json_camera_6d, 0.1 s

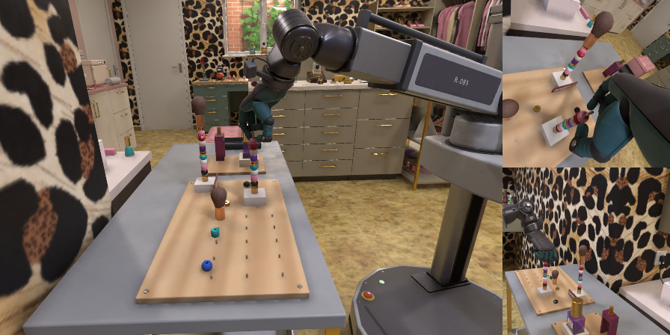R 10 -55 640, 4 96 28, -55 -21 81, 10, tips 18 27 104, 18 68 106, 7 35 82, -9 30 75, -19 31 68. Base. Camera 316, -2 -94 -35
{"arm": {"position": [0.010, -0.055, 0.640], "rotation": [-0.836, 0.183, -0.518, -0.548, -0.212, 0.809], "gripper": 0.010, "thumb": [0.018, 0.027, 0.104], "index": [0.018, 0.068, 0.106], "middle": [0.007, 0.035, 0.082], "ring": [-0.009, 0.030, 0.075], "little": [-0.019, 0.031, 0.068]}, "base": [0.000, 0.000, 0.000]}

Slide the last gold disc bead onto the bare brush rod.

{"arm": {"position": [0.018, -0.066, 0.654], "rotation": [-0.763, 0.232, -0.604, -0.644, -0.177, 0.745], "gripper": 0.010, "thumb": [0.018, 0.027, 0.104], "index": [0.018, 0.068, 0.106], "middle": [0.006, 0.036, 0.085], "ring": [-0.009, 0.031, 0.078], "little": [-0.018, 0.032, 0.070]}, "base": [0.000, 0.000, 0.000]}
